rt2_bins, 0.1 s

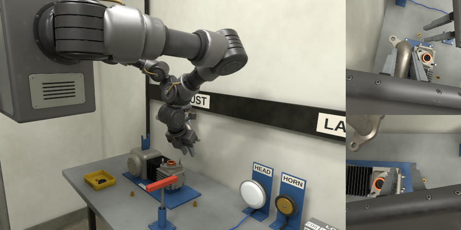R 549 -135 196, 56 6 -83, 14 -99 2, 27. L 632 -50 273, -6 -57 -82, -99 11 0, 27. Camera -176 -733 561, 71 67 -22, 69 -72 1

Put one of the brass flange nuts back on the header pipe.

0 129 122 126 128 128 142 193 122 129 127 128 128 128 255
